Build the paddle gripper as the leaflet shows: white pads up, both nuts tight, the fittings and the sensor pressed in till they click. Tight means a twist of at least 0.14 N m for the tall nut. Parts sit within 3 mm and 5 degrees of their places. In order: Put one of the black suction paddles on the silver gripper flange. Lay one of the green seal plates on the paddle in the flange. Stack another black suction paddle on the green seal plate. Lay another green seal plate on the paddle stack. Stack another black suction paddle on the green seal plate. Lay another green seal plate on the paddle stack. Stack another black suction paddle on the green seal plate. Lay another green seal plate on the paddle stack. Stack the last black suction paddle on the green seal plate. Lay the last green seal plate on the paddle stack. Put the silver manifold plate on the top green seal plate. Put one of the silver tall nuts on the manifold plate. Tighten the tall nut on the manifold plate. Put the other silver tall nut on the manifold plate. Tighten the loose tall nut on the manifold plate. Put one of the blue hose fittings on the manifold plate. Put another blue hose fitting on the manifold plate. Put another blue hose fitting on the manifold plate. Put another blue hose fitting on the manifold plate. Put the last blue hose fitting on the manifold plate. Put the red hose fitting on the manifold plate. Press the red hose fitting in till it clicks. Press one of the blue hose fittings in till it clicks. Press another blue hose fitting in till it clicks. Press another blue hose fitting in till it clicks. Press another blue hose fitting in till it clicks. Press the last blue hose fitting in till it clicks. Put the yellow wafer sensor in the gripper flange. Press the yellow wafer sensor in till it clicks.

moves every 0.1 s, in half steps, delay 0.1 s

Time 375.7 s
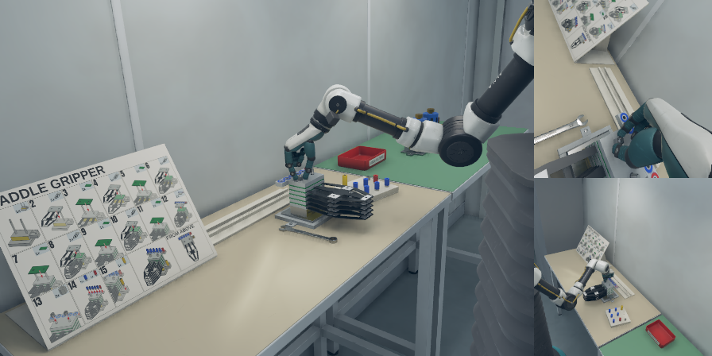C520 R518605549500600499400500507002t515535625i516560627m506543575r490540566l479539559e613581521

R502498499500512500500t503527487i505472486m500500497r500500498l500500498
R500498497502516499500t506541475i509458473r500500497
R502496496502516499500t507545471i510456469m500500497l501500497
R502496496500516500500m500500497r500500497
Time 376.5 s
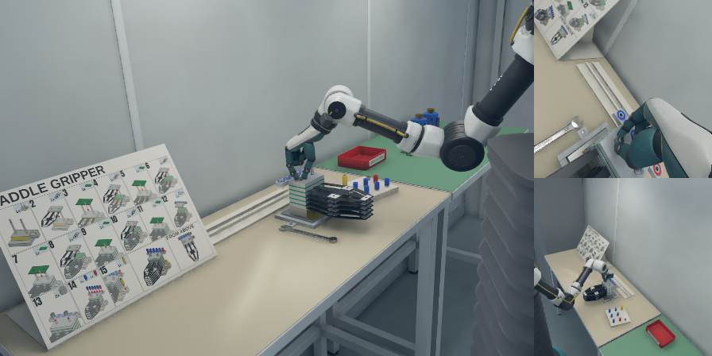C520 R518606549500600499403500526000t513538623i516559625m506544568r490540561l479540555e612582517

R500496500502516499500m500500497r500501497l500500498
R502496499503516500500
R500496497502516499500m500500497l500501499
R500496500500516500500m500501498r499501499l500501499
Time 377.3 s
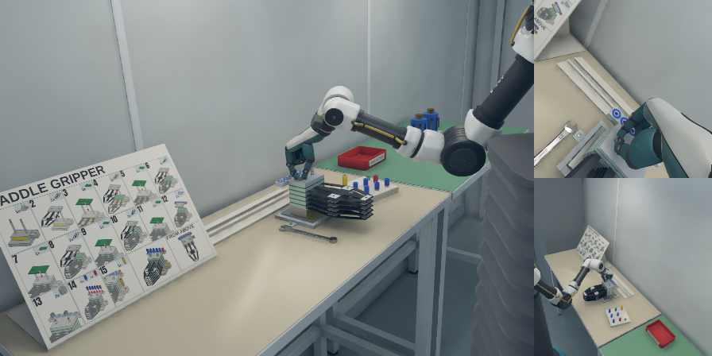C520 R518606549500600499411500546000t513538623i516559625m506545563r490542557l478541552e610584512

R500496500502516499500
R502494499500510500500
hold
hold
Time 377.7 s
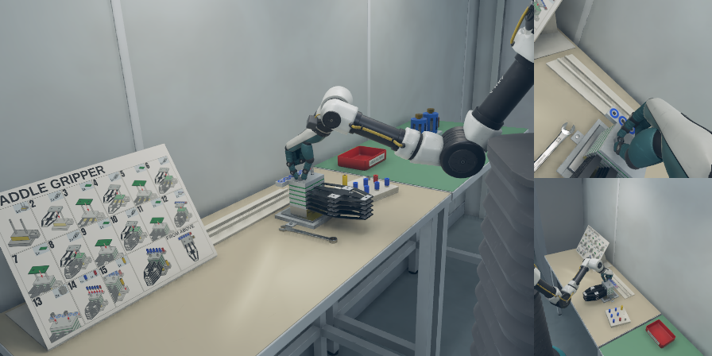C520 R518606549500600499415500553000t514538624i516559625m506545563r490542556l478542551e609584510

R502496499500504500500
R500496497500510500500
R500496497500512500500
R500496497502512499500
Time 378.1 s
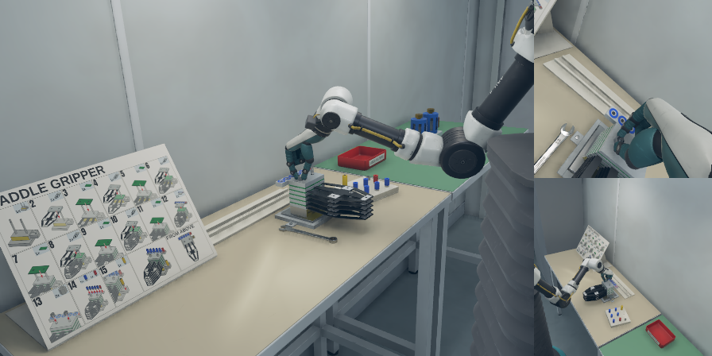C520 R518606549500600499417500556000t514538624i516559625m506545563r490542556l478542551e609584509

hold
Rt511543472r500501500
hold
hold
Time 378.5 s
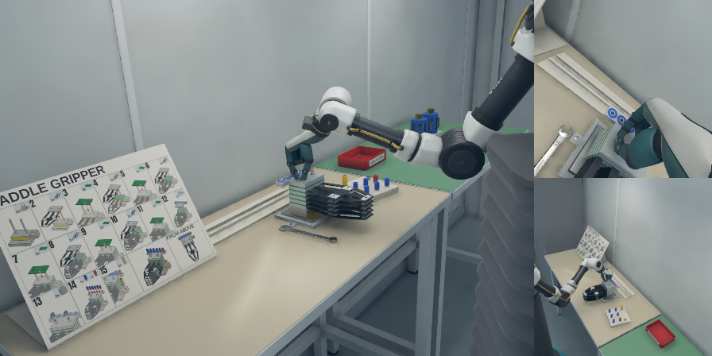C520 R518606549500600500420500560000t514538624i516559625m506545563r490543556l478542551e608584508

R502496499500506500500
R500496497500512500500
R500496497500516500500
R500496497500516500500
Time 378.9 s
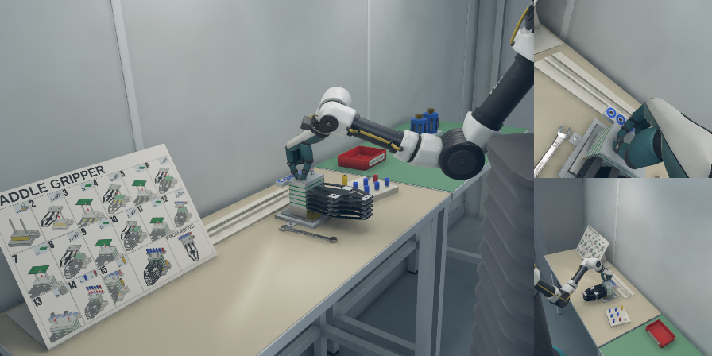C520 R518606549500600500423500564000t517538624i516559625m506545563r490543556l478542551e607584507

R500496497500516500500t507542473
R500496497500516500500
R500496497500516500500
R500496497500516500500
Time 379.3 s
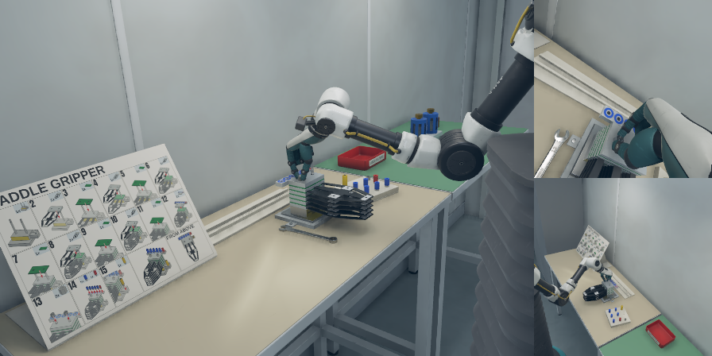C520 R518606549500600500430500571000t518538623i516559625m506545563r490543556l478542551e606584505

R500496497500516500500
R500496497500516500500
R500496497500516500500
R500496497500516500500
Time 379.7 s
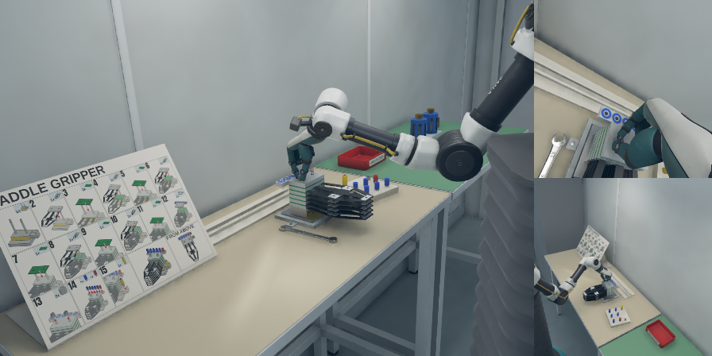C520 R518606549500600500438500579000t518538623i516559625m506545563r490543556l478542551e604583503

R500496497500516500500
R500496497500516500500t505542473
R499496498499516498500
R500496497499516498500
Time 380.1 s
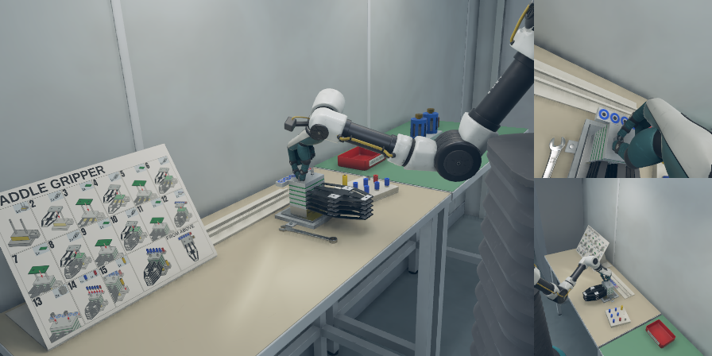C520 R518606549499600500447500585000t517538623i516559625m506545563r490543556l478542551e603583501

R500496497500516500500
R502496499500516500500
R502496499500516500500
R502496499500516500500
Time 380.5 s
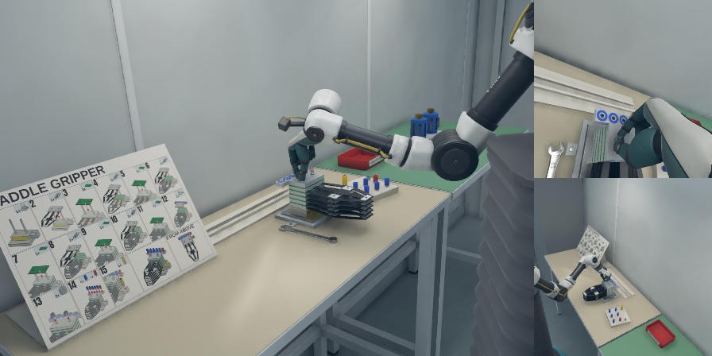C520 R518606549500600499456500590000t515539623i516559625m506545563r490543556l478542551e601582500

R502496499500518500500
R502496499502518499500
R502496499502516499500
R503496500499514498500
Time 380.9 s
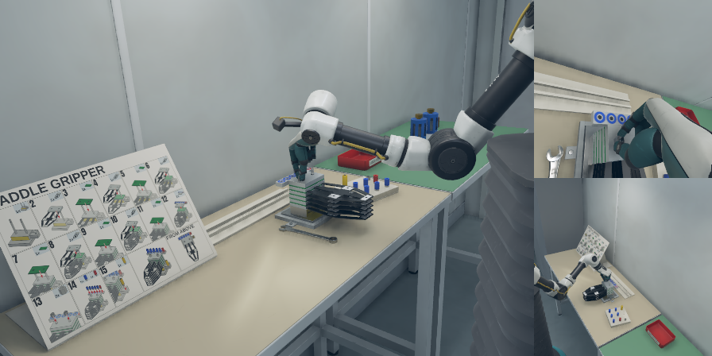C520 R518606549500600500467500594000t514539623i516559625m506545563r490543556l478542551e599581498

R503494500499510498500
Rt509541474i511454469
hold
hold
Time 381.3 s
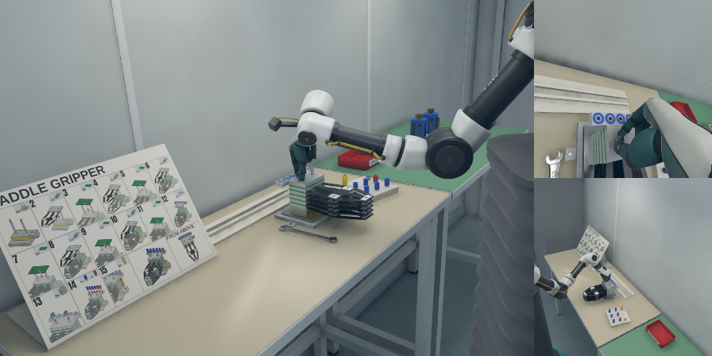C520 R518606549500600500472500596000t514538623i516559625m506545563r490543556l478542551e597580498

R502496499500506500500
R502496499500512500500
R502496499500516500500
R502496499500516500500
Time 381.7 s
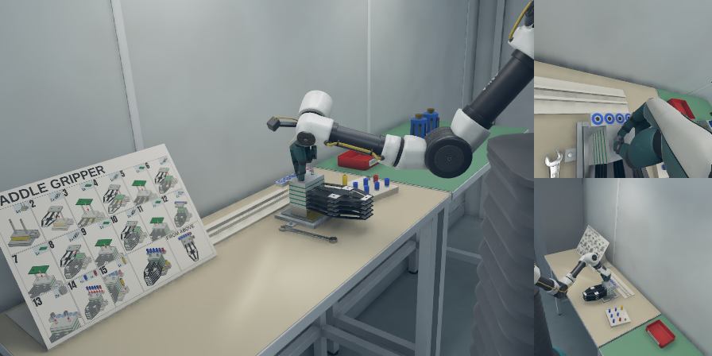C520 R518606549500600500477500597000t515538623i516559625m506545563r490543556l478542551e596579498

R502496499500516500500
R503496498500516500500
R503496498500516500500
R502496499500516500500
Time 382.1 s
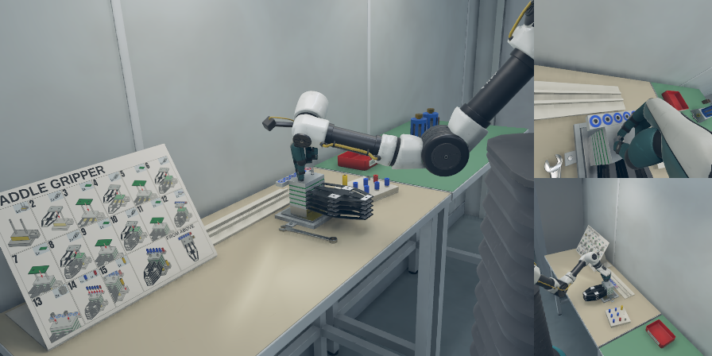C520 R518606549500600500488500599000t515539623i516559625m506545563r490543556l478542551e594578497

R502496499500516500500
R503496498500516500500
R503496498500516500500
R502496499499518498500
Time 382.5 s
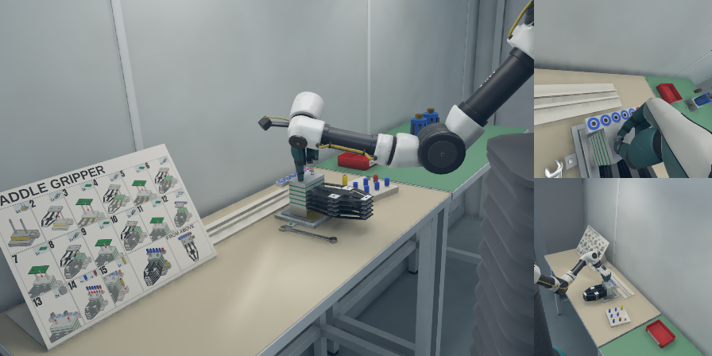C520 R518606549500600500498500600000t515539623i516559625m506545563r490543556l478542551e592577497

R503496498499518498500
R503496498500516500500
R503496498500516500500
R503496498500516500500
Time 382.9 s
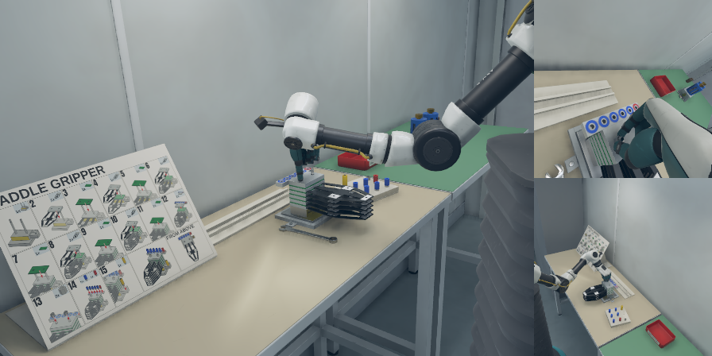C520 R517606549500600500509500600000t515539623i516559625m506545563r490543556l478542551e590575496

R503496498500516500500
R504496499500516500500
R504496499497516500500
R503496498497516500500
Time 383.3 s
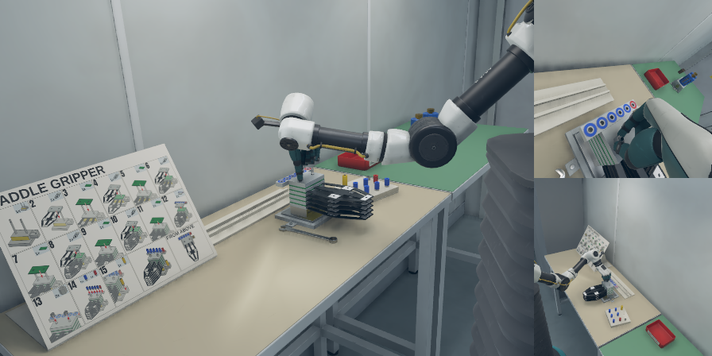C520 R518606549500600500520500598000t515538623i516559625m506545563r490543556l478542551e588573496

R503496498500516500500
R503496498500516500500
R503496498500510500500
hold
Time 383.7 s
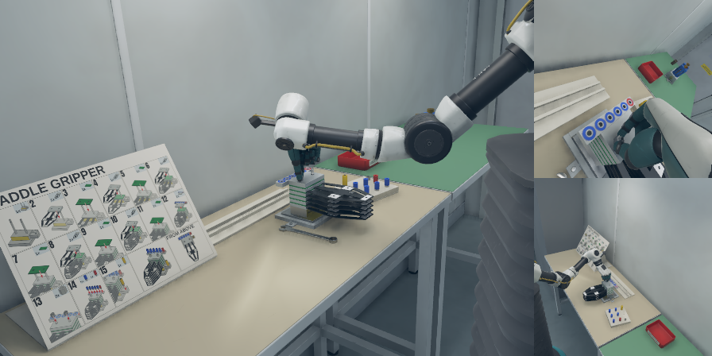C520 R517606549500600500530500595000t515538623i516559625m506545563r490543556l478542551e585570497

R504496499500502500500
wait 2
Rt505523490i505474488
Rt500501500i500499500
Rt500498500i500503500
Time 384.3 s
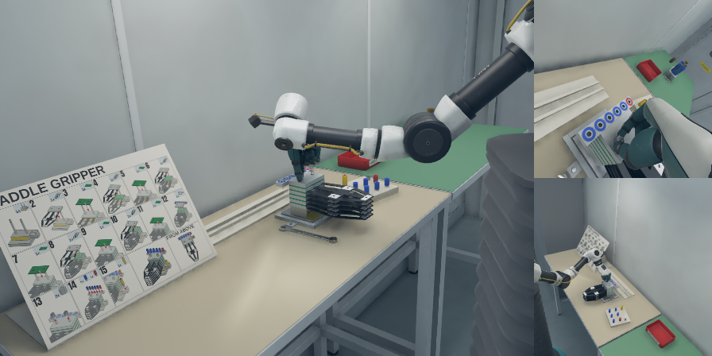C520 R517606549500600500531500595000t515538623i516559625m506545563r490543556l478542551e585570497

Rt500497499i500505500
R502496496t500494500i499507500m500500502r500499502l500499501
Rt500493500i499505500m500497504r500500504l501497503
Rt500495501i499501500m500499505r500499504l501498505
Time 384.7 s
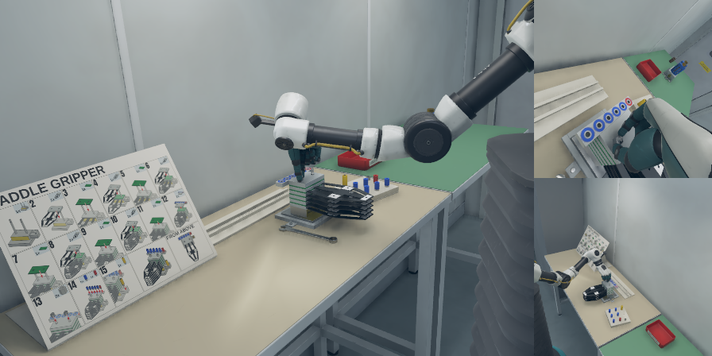C520 R518606549500600500531500595007t515533624i516564625m506545563r490543557l478541551e585570497

Rt500498500m500499507
Rm500500506r500497504l500500502
Rt500501500i500499500m500501504r500498505l500500502
Rm500500502
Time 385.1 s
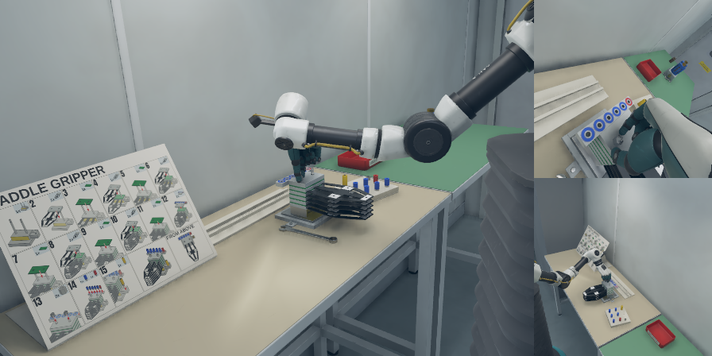C520 R518606549500600500531500595011t515528624i515565625m506543570r490541561l479539556e585570497

Rm500500502l500500502
Rm500500502r500500501l500500502
Rm500500502r500500501
Rl501500502
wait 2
R503496498
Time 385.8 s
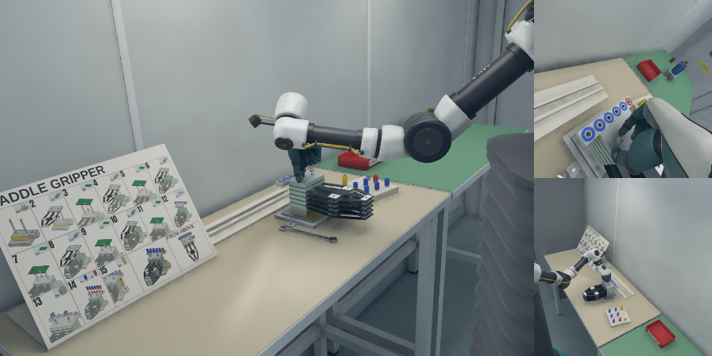C520 R518606549500600500531500595010t515529624i515565625m506543574r490540566l479539560e585570497

R505496496
hold
hold
hold
R503496498500476500500
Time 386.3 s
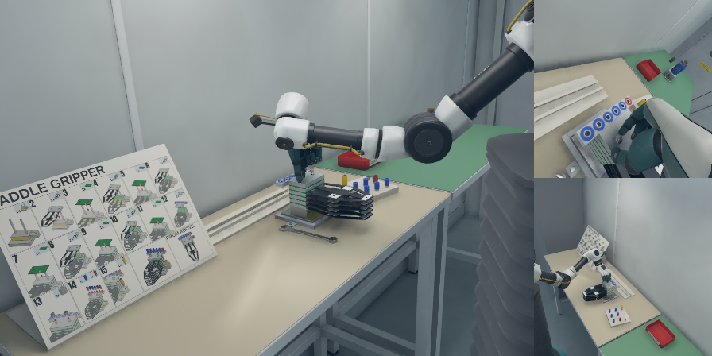C520 R518605549500600500531500595010t515529624i515565625m506543574r490540566l479539560e585570497

R503496498500450500500
R503496498500420500500
R503496498500402500500
R506496498501392502500
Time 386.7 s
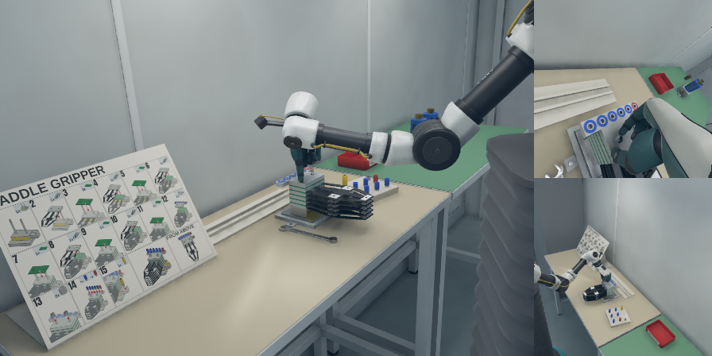C520 R518605548500600499503501600010t515529624i515565625m506543574r490540566l479539560e591576497

R506496498501390502500
R504496499501390502500
R503496498500386500500
R503496498498388501500
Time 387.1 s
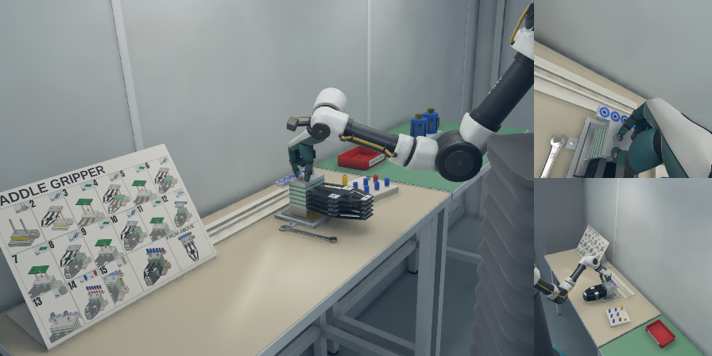C520 R519605549501600500436500576010t515529624i515566626m506543574r490540566l479539560e605584503

R503496498498386501500
R505496496498388501500i500498500
R505496496498388501500
R505496496497388500500
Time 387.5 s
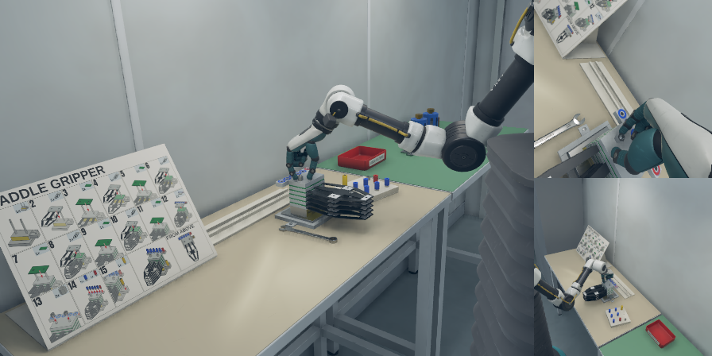C520 R519606549501600501401501511011t515529624i515567626m506543574r490540566l479539560e613582520

R504496499497394500500i500497499
R503496498496430501500i501497499
hold
Ri500498499
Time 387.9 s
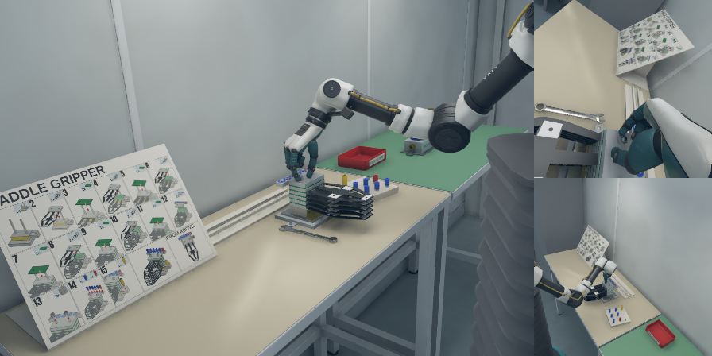C520 R519605549500600501415500448010t515529624i515564625m506543574r490540566l479539560e609573531

R503494498500500500500i499500500
Ri499501500
Rt500499500i500502501
R502494499
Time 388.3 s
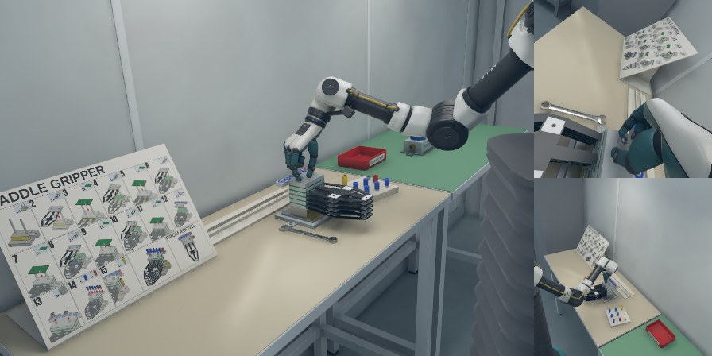C520 R520605548500600500416500446010t515529624i515564625m506543574r490540566l479539560e609573531

R502490499
R502484499
R500480497
R500478497
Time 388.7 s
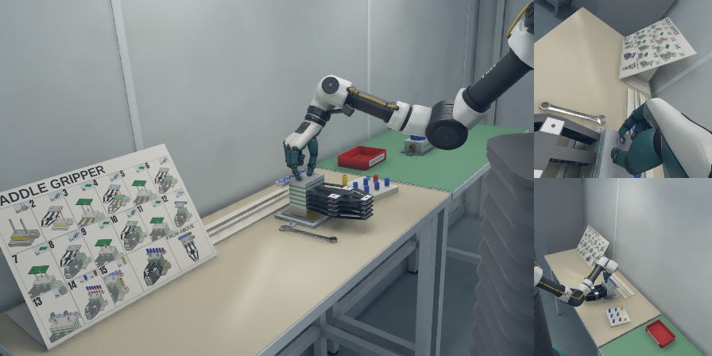C520 R520604549500600500416500446011t515528624i515565626m506543574r490540566l479539560e609573531

R500480497
R503488498
R503494498
hold
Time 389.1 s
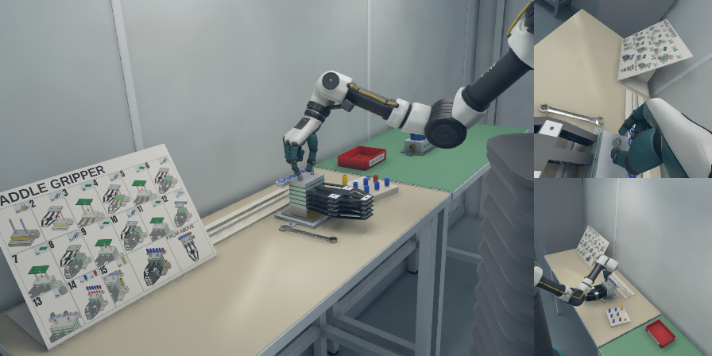C520 R520601549500600500416500446011t515528624i515565626m506543574r490540566l479539560e608572532

hold
R500498497
R499502498
R494504499
R494506499
R494504499
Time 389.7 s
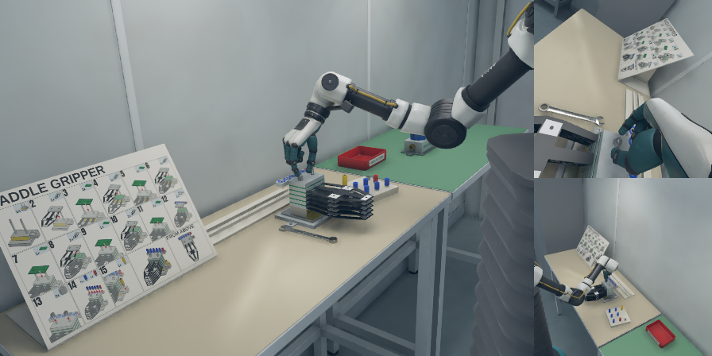C520 R519602549500600500416500446011t515528624i515565626m506543574r490540566l479539560e608572532

R496506501
R496504501
R499504498
R500502497
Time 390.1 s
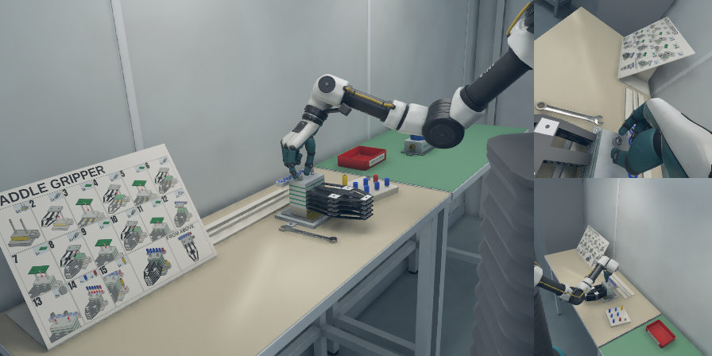C520 R518604549500600500416500446011t515528624i515565626m506543574r490540566l479539560e607572531

R503502498502500499500
R503502498
R503502498
R500504497
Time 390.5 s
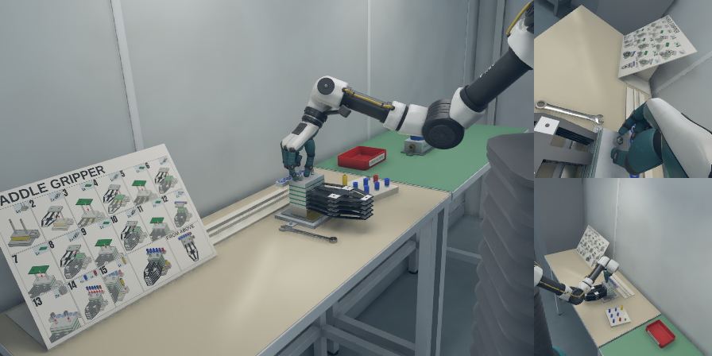C520 R518605549501600500416501446011t515528624i515565626m506543574r490540566l479539560e606572530

R500504497
R502496499
R503496498
Ri500501499
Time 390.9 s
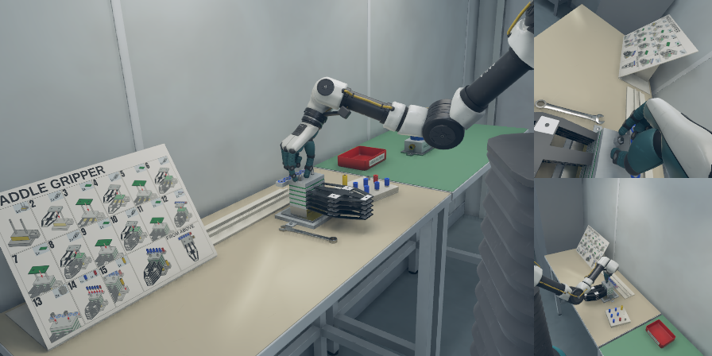C520 R518606549500600500416501446012t515528624i515565626m506543574r490540566l479539560e606572530

hold
hold
hold
R500496497500524500500t500502500
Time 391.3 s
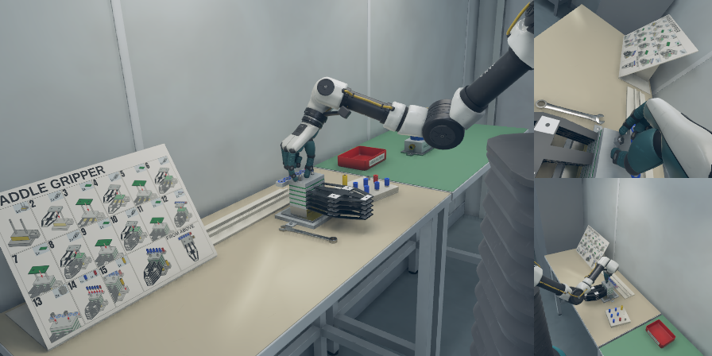C520 R518606549501600500416501446012t515528624i515566625m506543574r490540566l479539560e606572530

R500496497498546501500t501505500i500497501
R500496497500546503500t500505500
R500496497501530502500t500504500i500496500
R500496497500514500500t500504500i500494500
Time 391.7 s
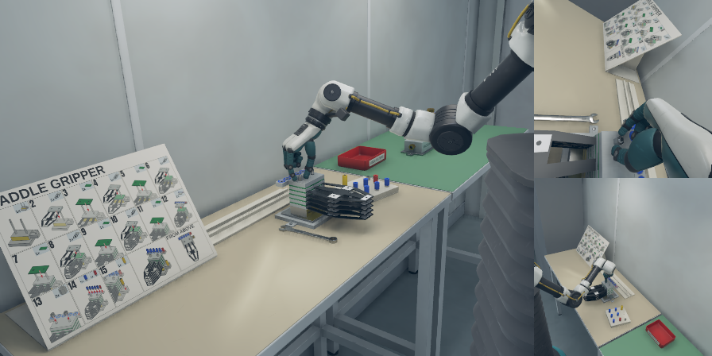C520 R518606549500600500405500467006t515532624i516564626m506543574r490540566l479539560e610575529

R500496497500508500500t500504500i500494500
R502496499500508500500t500504500i501495500
R502498499500512500500t501507498i502491497
R502498496502514499500t503526489i505474488m500500497r500500498l500500498
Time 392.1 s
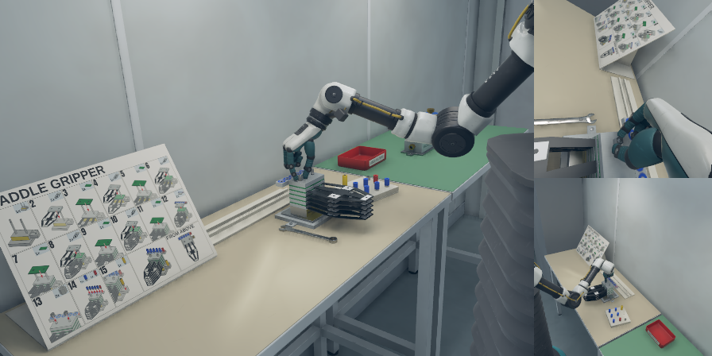C520 R518605549500600499403500474002t515535625i516560626m506543574r490540566l479539560e611576528

R502498496502516499500t505540477i508460475r500500497l500500497
R502496496500516500500t507544472i510457470m500500497
R502496499500516500500t508544472i510457470m500500497r500500497l501500497
R502496499501516502500i510456470m500500497r500500497
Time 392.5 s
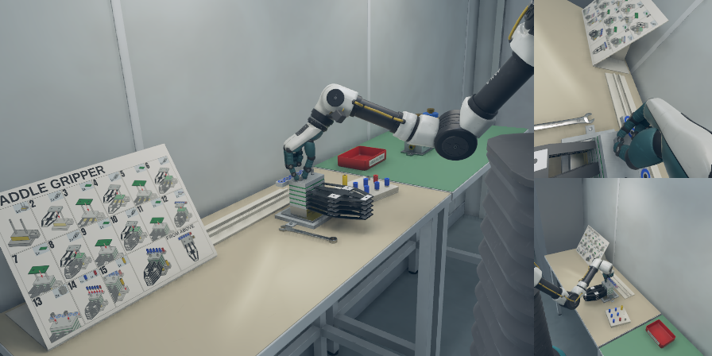C520 R518606549500600499401500485000t514537624i516558625m507544571r490540563l479539557e612578526

R500496497501516502500m500500497r500500497l501501498
R499496498500516500500m500500497r500500497l500500498
R499496498502516499500
R499496498502516499500t511542473m500500497r500501497l500500498
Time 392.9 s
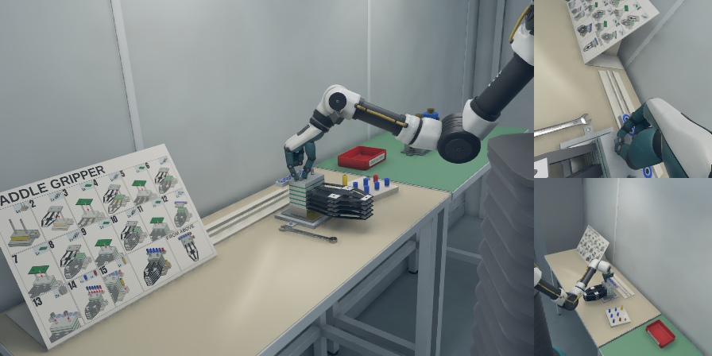C520 R518606549500600499400500495000t512538623i516558625m507544567r490540560l479540554e613579524

R500496500502516499500
R500496500500516500500m500500497l500501498
R500496500500516500500m500501498r499501499
R500496500500516500500
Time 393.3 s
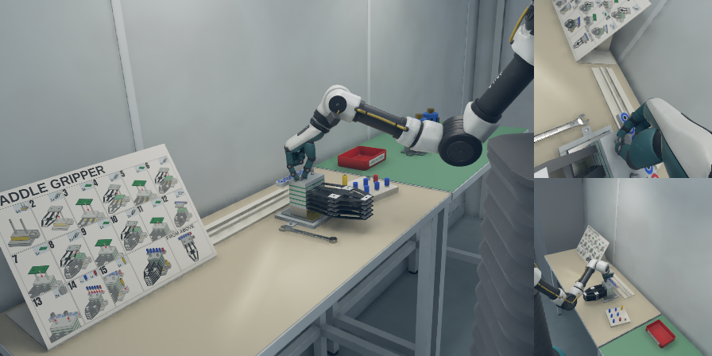C520 R518606549500600499400500506000t511538623i517558625m507544564r491541557l479540552e613580522

R500496500502516499500
R500496500502516499500t514542473m500501499r500501499l500501499
R500496500502518499500
R500496500502518499500
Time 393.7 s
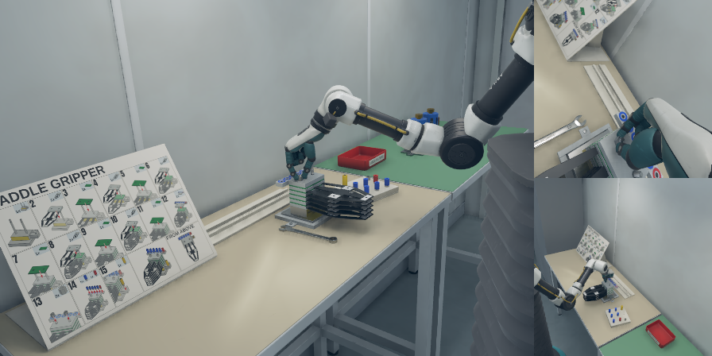C520 R518606549500600499401500517000t511538623i517558625m507545563r490542557l478541551e612582519

R500496500502516499500
R500496500502516499500
R500496500500516500500
R500496500500518500500t515543472i510456470r500501499
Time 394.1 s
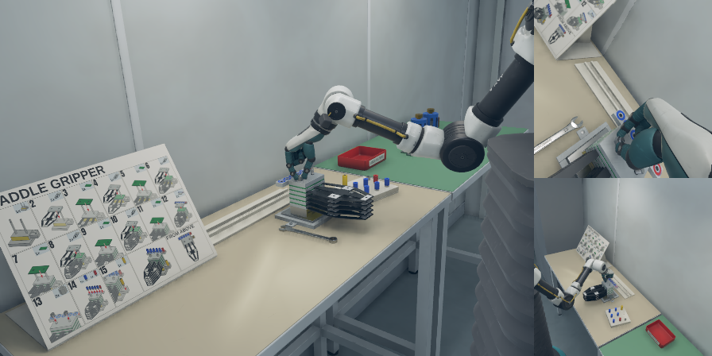C520 R518606549500600499404500527000t511538623i517558625m507546563r490542556l478541551e612582517

R500496500502518499500
R500496500502516499500
R500496500502516499500
R500496500500516500500
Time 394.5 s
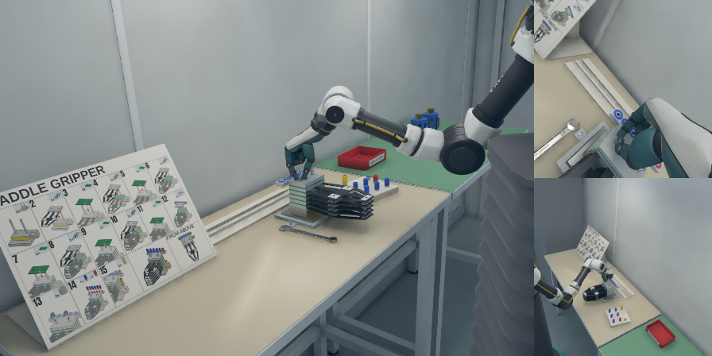C520 R518606549500600499407500538000t512538623i516558625m507546563r490543556l478541551e611583514

R500496500500518500500
R500496500502516499500
R500496500502516499500t515543472
R500496500502516499500
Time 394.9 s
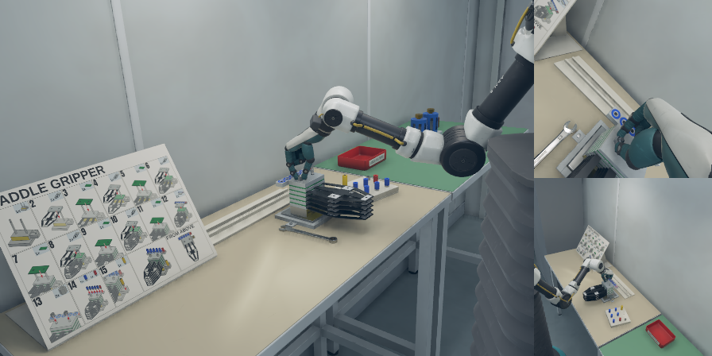C520 R518606549500600500412500547000t512538623i516558625m507546563r490543555l478541551e610584511

R500496500500516500500
R500496500500512500500
hold
Rt514543471i511457471
